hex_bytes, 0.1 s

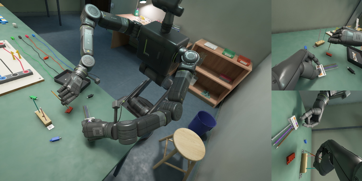R -217 513 398, -61 63 -48, 40 -29 -87, 0, tips 18 41 106, 19 53 108, 7 45 63, -10 42 56, -22 42 51. L -76 557 351, -27 67 69, 91 -6 41, 0, tips 15 -34 125, 21 -59 125, 5 -37 71, -9 -35 64, -20 -35 59. Base. Camera 597, 16 66 73, 97 -24 0

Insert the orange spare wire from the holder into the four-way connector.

84B7DC7DC86B8428E1FFF800800800800800800800800800800800800800800800800800800800800800FFF800800800800800800800800800800800800800800800800800800
